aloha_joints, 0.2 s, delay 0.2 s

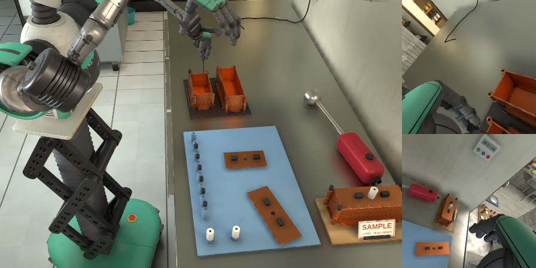R joints 123 34 -73 83 -96 103 -132, 480 -131 578, 0 0 -100, 100 0 0, 96, tips 15 -12 123, 21 106 124, 4 106 125, -13 107 122, -28 104 102. L joints 90 84 -99 123 51 -99 117, 381 425 173, 0 0 -100, -21 -98 0, 4, tips 15 -35 124, 23 -53 125, 6 -56 125, -10 -43 56, -22 -42 51. Torso joints 384. Base. Camera 596 -900 990, -12 72 -68, 98 18 1
[1.566, 1.462, -1.736, 2.140, 0.896, -1.720, 2.044, 0.04, 0.015, -0.035, 0.124, 0.023, -0.053, 0.125, 0.006, -0.056, 0.125, -0.010, -0.043, 0.056, -0.022, -0.042, 0.051, 2.145, 0.597, -1.278, 1.449, -1.673, 1.803, -2.311, 1.00, 0.015, -0.012, 0.123, 0.021, 0.106, 0.124, 0.004, 0.106, 0.125, -0.013, 0.107, 0.122, -0.028, 0.104, 0.102, 0.384, 0.000, 0.000, 0.000]

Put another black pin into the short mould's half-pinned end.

[1.560, 1.474, -1.735, 2.121, 0.884, -1.698, 2.020, 0.00, 0.014, -0.044, 0.122, 0.023, -0.049, 0.124, 0.006, -0.050, 0.122, -0.010, -0.043, 0.056, -0.021, -0.042, 0.051, 2.146, 0.596, -1.279, 1.449, -1.674, 1.803, -2.311, 1.00, 0.015, -0.012, 0.123, 0.021, 0.106, 0.124, 0.004, 0.106, 0.125, -0.013, 0.107, 0.122, -0.028, 0.104, 0.102, 0.384, 0.000, 0.000, 0.000]
